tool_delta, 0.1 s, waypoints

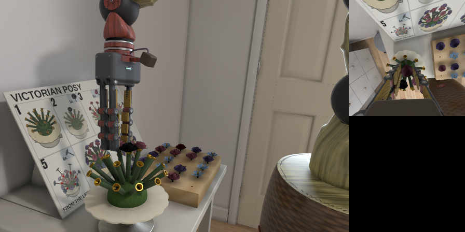R -107 206 566, 4 98 -19, 53 14 84, 34. Base. Camera 390, 2 25 97, 100 -7 0

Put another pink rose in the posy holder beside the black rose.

R498500504500500500498 B500500500
